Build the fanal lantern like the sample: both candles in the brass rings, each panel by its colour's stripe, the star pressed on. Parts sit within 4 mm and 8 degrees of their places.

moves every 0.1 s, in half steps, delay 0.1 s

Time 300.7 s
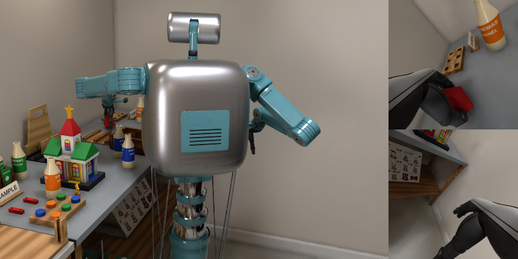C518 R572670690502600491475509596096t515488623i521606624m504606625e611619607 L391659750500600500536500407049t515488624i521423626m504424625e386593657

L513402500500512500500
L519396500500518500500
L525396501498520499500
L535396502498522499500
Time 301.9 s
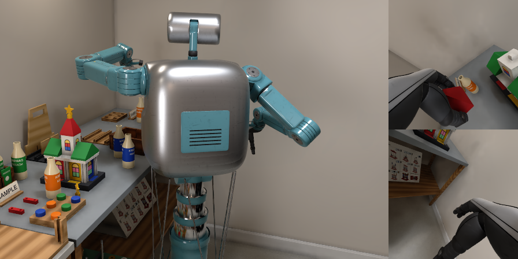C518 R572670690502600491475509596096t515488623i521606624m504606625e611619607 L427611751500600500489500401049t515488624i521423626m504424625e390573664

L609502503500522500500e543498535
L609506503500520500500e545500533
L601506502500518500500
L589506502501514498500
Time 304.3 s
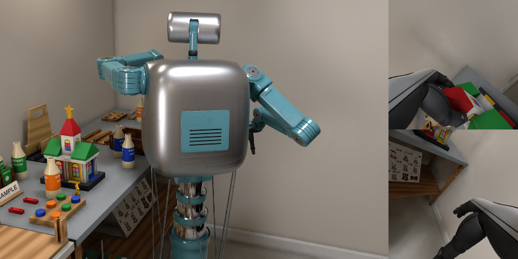C518 R572670690502600491475509596096t515488623i521606624m504606625e611619607 L465618751500600501471501404049t514488624i521424626m504424625e407576675

L500510500
L500508500
L502506501
hold
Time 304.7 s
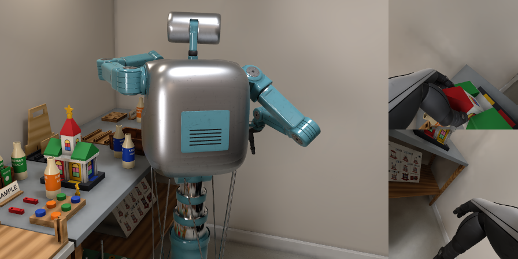C518 R572670690502600491475509596096t515488623i521606624m504606625e611619607 L465619751500600502471502404049t515488624i521424626m504424625e407577675

L500502500
hold
Lt501491499i500506499m500503499
Lt500497500i500502500m500501500
Lt500501500i500499500m500499500
Lt500501500i500498500
Lt500502500i500498500m500498500
Lt500502500i500498500m500497500
Lt500505500i500493500m500493500
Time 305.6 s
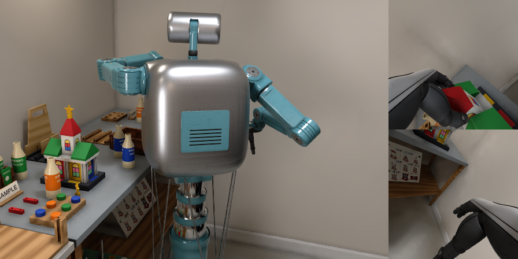C518 R572670690502600491475509596096t515488623i521606624m504606625e611619607 L465620751500600501471501404053t515490624i521422626m504422625e407577675

Lt500507500i500490500m500490500
Lt500504500
hold
hold
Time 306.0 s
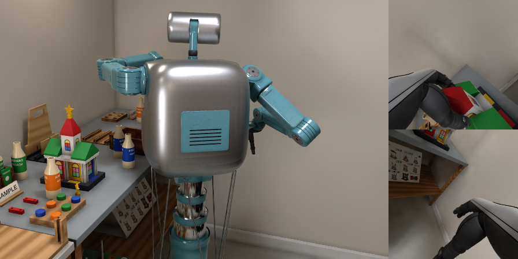C518 R572670690502600491475509596096t515488623i521606624m504606625e611619607 L465620751500600501471501404069t515496624i521412626m504412625e407577675

hold
L500498500
L500488500
L500474500
L500450500e502468501
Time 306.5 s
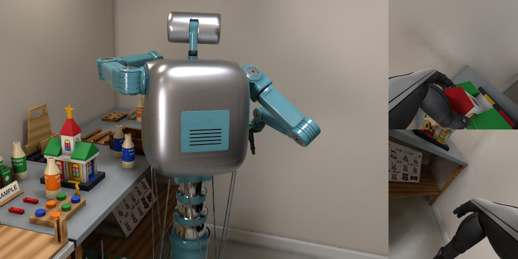C518 R572670690502600491475509596096t515488623i521606624m504606625e611619607 L465618751500600501471501404069t515496624i521411626m504412625e407576675

L500430500e506456502
L500418500
L500420500
L500438500
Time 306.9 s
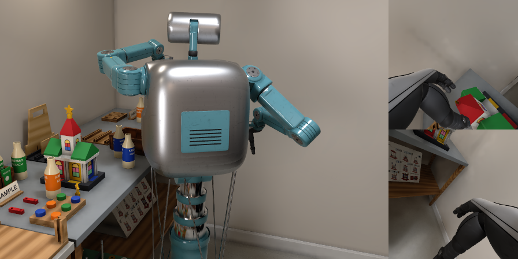C518 R572670690502600491475509596096t515488623i521606624m504606625e611619607 L465603751500600502471502404069t515496624i521411626m504412625e408569676

L500462500
L500484500
L502494501
hold
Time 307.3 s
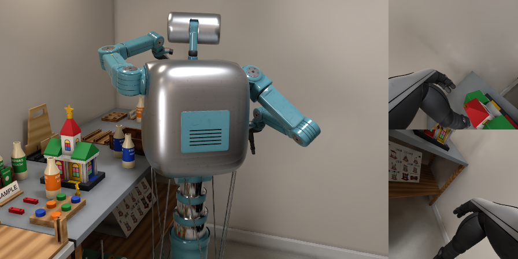C518 R572670690502600491475509596096t515488623i521606624m504606625e611619607 L465596751500600501471501404069t515496624i521411626m504412625e409564676

hold
B500500501
B498498506
B494494516
L501500498 B490489527
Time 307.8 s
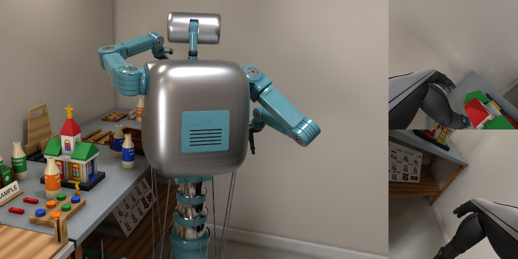C518 R572670691502600491474509596096t515488623i521606624m504606625e613619608 L464596750500600501472501404069t515496624i521411626m504412625e409564673

B487484538
B483480548
B481477556
B479474563
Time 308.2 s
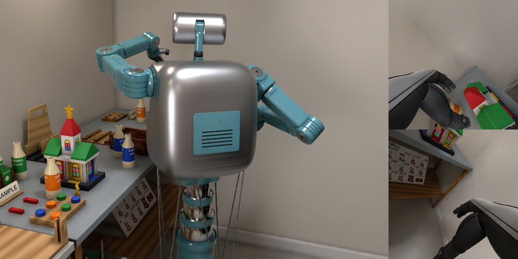C518 R570670694503600491464509593096t515488623i521606624m504606625e619619616 L457596742500600501482501402069t515496624i521411626m504412625e410564660

B477472569
B476470573
B475469575
B475469575
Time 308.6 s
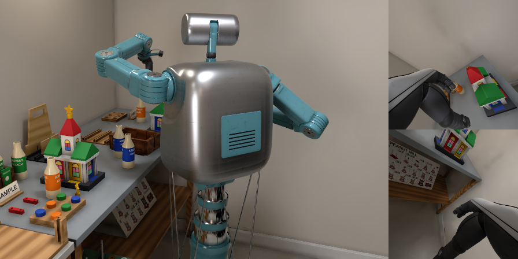C518 R566670700505600492445509583096t515488623i521606624m504606625e630619634 L444596723500600502503502400069t515496624i521411626m504412625e416564633

B476470574
B477471571
B478473566
B480476560
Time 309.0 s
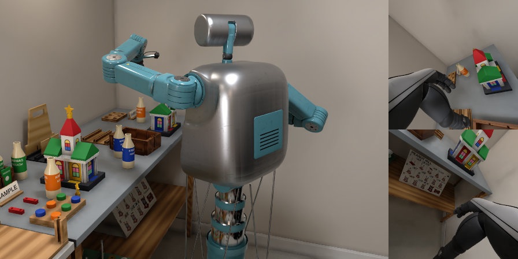C518 R558670706507600494426509566096t515488623i521606624m504606625e637619661 L435596697499600501529502404069t515496624i521411626m504412625e432564600

B483479552
B486483543
B489487533
B492491522
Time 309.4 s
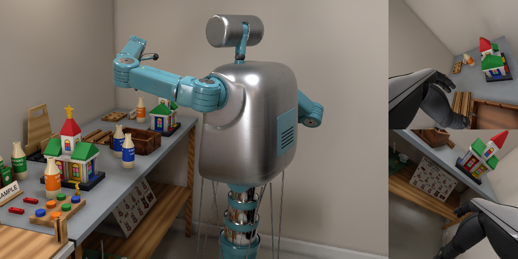C518 R554670708508600495417509555096t515488623i521606624m504606625e638619673 L433596682499600501542502409069t515496624i521411626m504412625e442564588

B496496511
hold
hold
hold
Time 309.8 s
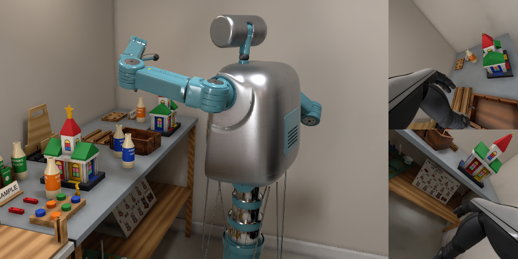C518 R552670709508600495415509552096t515488623i521606624m504606625e638619677 L433596678499600501546501411069t515496624i521411626m504412625e445564584

hold
hold
hold
L498490493t500496500i500502500m500503500
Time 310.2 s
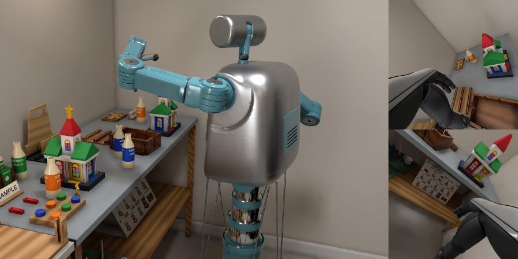C518 R552670709508600495415509552096t515488623i521606624m504606625e638619677 L433596678499600501546501411069t515496624i521411626m504412625e445564584

L496480482t500490500i500508500m500509500
L489476454500496500500t500488500i500511500m500512500
L480478427501492498500t500488500i500511500m500512500
L476480408501484498500t500490500i500512500m500512500
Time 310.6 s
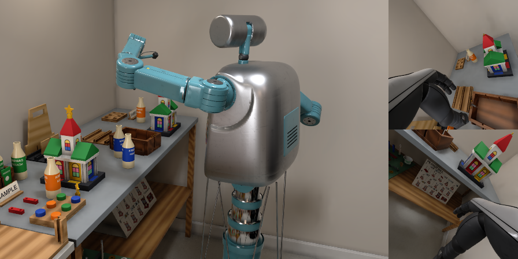C518 R552670709508600495415509552096t515488623i521606624m504606625e638619677 L431592671499600501547502412051t515486624i521420626m504421625e443563576

L474484399501478498500t500490500i500512500m500511500
L473490397501476496500t500491500i500506500m500505500e492496404
L472494394501474496500t500497500i500505500m500504500
L472496394501470496500t500497500
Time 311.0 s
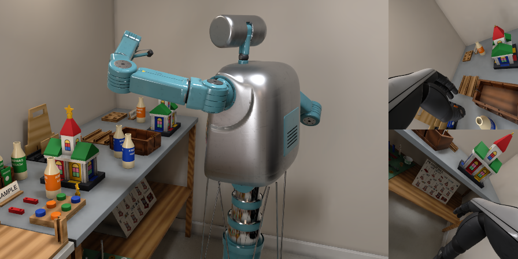C518 R552670709508600495415509552096t515488623i521606624m504606625e638619677 L425589650501600503561502421028t515475625i521431626m504432625e441563556

L474496395501468496500t500498499i500504499m500502499
L474498395501468496500t500498500i500501500m500501500
L472498394501468496500
L471500396501466496500e523504417
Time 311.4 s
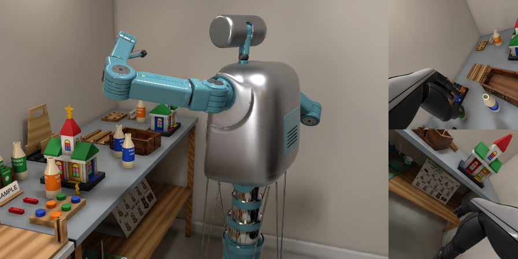C518 R552670709508600495415509552096t515488623i521606624m504606625e638619677 L420589630502600505576502435024t515473624i521435625m504434625e443564542

L473502397501464496500e528500421
L476500396503464497500e531506424
L474498395503464497500
L474500395503464497500
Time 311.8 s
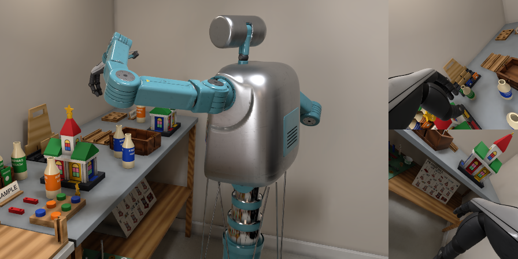C518 R552670709508600495415509552096t515488623i521606624m504606625e638619677 L415589608503600508590501456024t515473624i521434626m504434625e448566525

L473500397503464497500
L473502397504462499500
L475506398504462499500
L476520400503464499500
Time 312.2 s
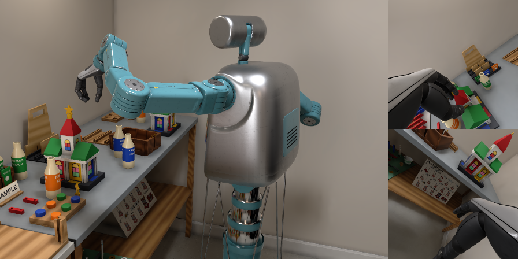C518 R552670709508600495415509552096t515488623i521606624m504606625e638619677 L408589583501599513599501486024t515473624i521434626m504434625e459570509

L476538406503464499500
L480562419504464501500
L484580433504466501500
L488592451504468501500
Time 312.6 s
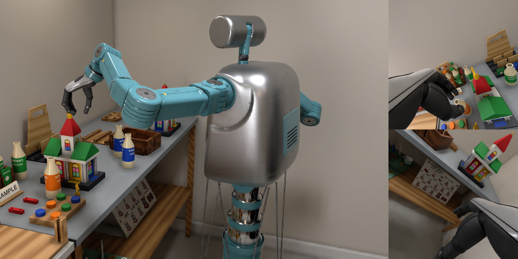C518 R552670709508600495415509552096t515488623i521606624m504606625e638619677 L404596566498599516600500509024t515473624i521434626m504434625e466573501

L491600465504468501500
L495604477504470501500
L497606484502472501500
L499608491502474501500
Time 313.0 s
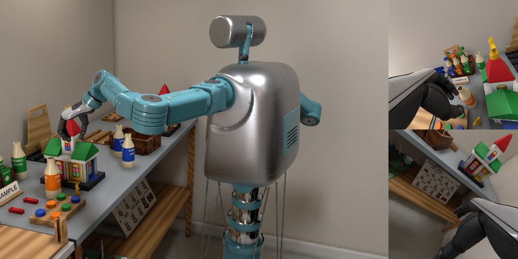C518 R552670709508600495415509552096t515488623i521606624m504606625e638619677 L401617557494598517595500532024t515473624i521434626m504434625e471576497

L499606497504476501500
L500596500504480501500
L502582501502484501500
L500564500
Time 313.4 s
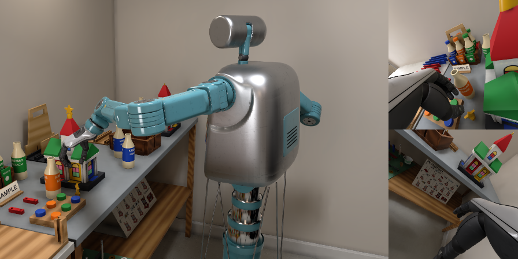C518 R552670709508600495415509552096t515488623i521606624m504606625e638619677 L401642556490598518587500549024t515473624i521434626m504434625e467580500

L500548500
L500530500e494502504
L500518500e494496504
L500508500
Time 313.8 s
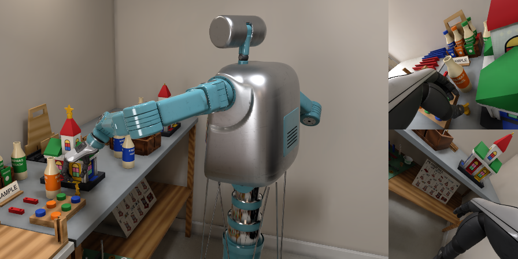C518 R552670709508600495415509552096t515488623i521606624m504606625e638619677 L401651556489598518586500551024t515473624i521434626m504434625e465580502

hold
hold
hold
L500510500500498500500
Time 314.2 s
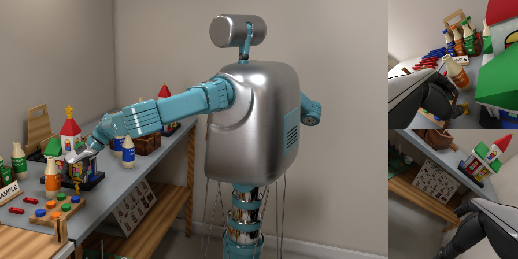C518 R552670709508600495415509552096t515488623i521606624m504606625e638619677 L401652556489598518586500551024t515473624i521434626m504434625e465580502

L501524503
L501534503500498500500
L500536500500498500500
L500528500
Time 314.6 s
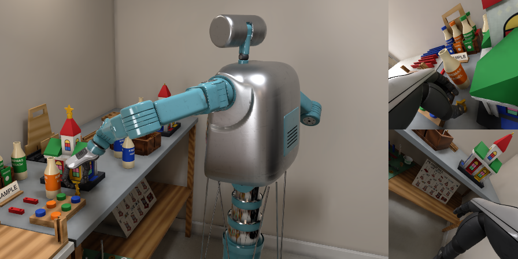C518 R552670709508600495415509552096t515488623i521606624m504606625e638619677 L401657556489598518585500553024t515473624i521434626m504434625e464581503

L500518500
L500510500
hold
hold
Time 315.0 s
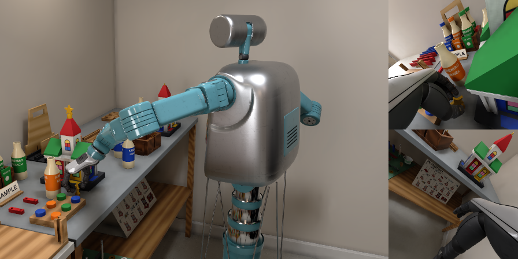C518 R552670709508600495415509552096t515488623i521606624m504606625e638619677 L401661556489598518585500553024t515473624i521434626m504434625e463583504

hold
hold
hold
L499500502
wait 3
Lt500495500i500506500m500505500
hold
Lt500495500i500507500m500506500
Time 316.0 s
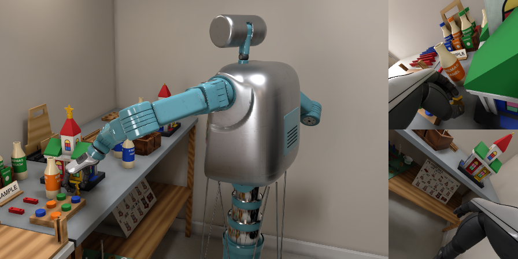C518 R552670709508600495415509552096t515488623i521606624m504606625e638619677 L401661557489598518585500553020t515471625i521436626m504436626e463583505

Lt500495500i500507500m500506500
Lt500495500i500507500m500506500
Lt500495500i500507500m500506500
Lt500495500i500506499m500506500
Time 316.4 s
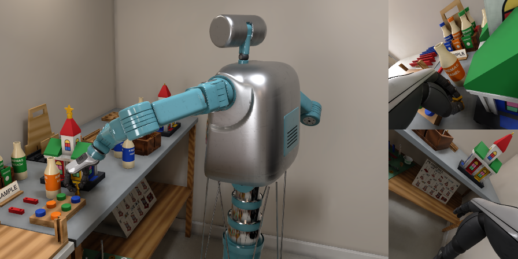C518 R552670709508600495415509552096t515488623i521606624m504606625e638619677 L401661557489598518585500553006t515465625i521444626m504443626e463583505

Lt500499500i500503499m500501500
Lt500495498i499504498m500501499
L500500500t501490496i499506497m501501498
Lt501488496i499508497m501503498
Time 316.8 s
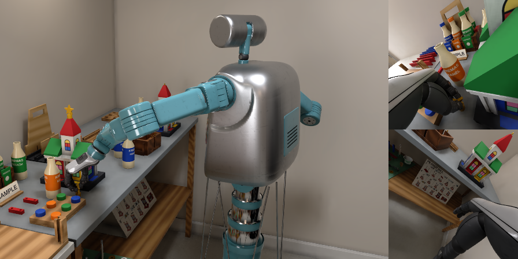C518 R552670709508600495415509552096t515488623i521606624m504606625e638619677 L401660557489598518585500553003t515465625i522447626m504445626e463583505

hold
L500496500m500504498
L500490500
L500486500
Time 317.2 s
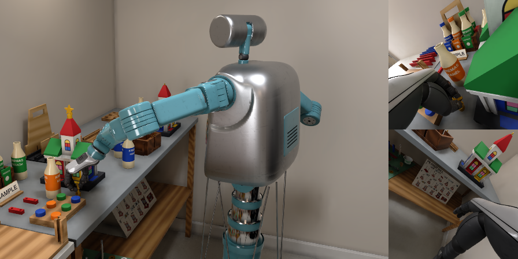C518 R552670709508600495415509552096t515488623i521606624m504606625e638619677 L401660557489598518585500553002t515463624i521447626m505445625e463583505

L500482500
L500484500
hold
hold
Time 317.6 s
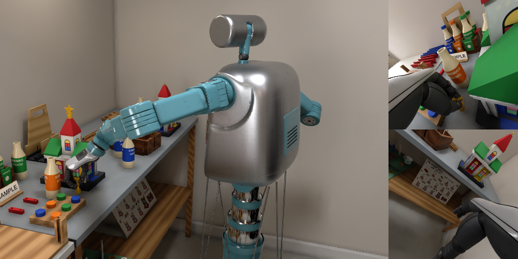C518 R552670709508600495415509552096t515488623i521606624m504606625e638619677 L401657557489598518585500553002t515463624i521447626m504445625e464582504

hold
L500490500
L500476500
L500452500
